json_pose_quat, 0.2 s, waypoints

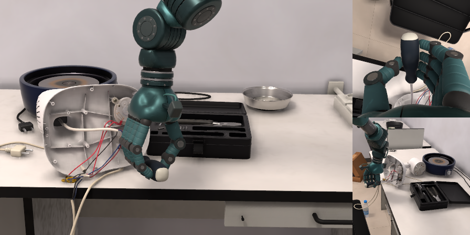R 372 438 90, -18 4 -98, -38 92 11, 24, tips 0 -23 144, 35 19 146, 12 20 146, -12 18 146, -35 16 146. Camera -571 403 510, 94 -1 -33, 0 -100 2
{"arm": {"position": [0.372, 0.438, 0.090], "rotation": [0.086, 0.197, -0.976, -0.040], "gripper": 0.024, "thumb": [0.000, -0.023, 0.144], "index": [0.035, 0.019, 0.146], "middle": [0.012, 0.020, 0.146], "ring": [-0.012, 0.018, 0.146], "little": [-0.035, 0.016, 0.146]}}

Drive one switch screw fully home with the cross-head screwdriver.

{"arm": {"position": [0.371, 0.439, 0.090], "rotation": [0.064, 0.205, -0.976, 0.038], "gripper": 0.009, "thumb": [0.000, 0.004, 0.133], "index": [0.035, 0.006, 0.142], "middle": [0.012, 0.005, 0.140], "ring": [-0.012, 0.007, 0.143], "little": [-0.035, 0.005, 0.142]}}
